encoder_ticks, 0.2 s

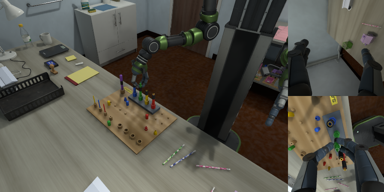R joints 30 -15 106 9 -52 165, 393 -387 143, 0 -1 -100, -95 32 0, 7, tips 0 -13 146, 12 10 146, -12 13 147. L joints 0 -3 132 0 -110 0, 546 222 406, 86 0 -51, -51 0 -86, 126, tips 0 75 145, 12 -74 147, -12 -74 147. Torso joints 777. Base. Camera 1047 142 775, -60 -46 -65, -60 80 -1
2390,1878,3256,2152,1457,3928,7,0,-13,146,12,10,146,-12,13,147,2051,2017,3552,2049,794,2046,126,0,75,145,12,-74,147,-12,-74,147,777,0,0,2048

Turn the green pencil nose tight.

2392,1878,3255,2158,1456,3919,7,0,-14,146,12,11,146,-12,14,147,2051,2017,3552,2049,794,2046,126,0,75,145,12,-74,147,-12,-74,147,777,0,0,2048
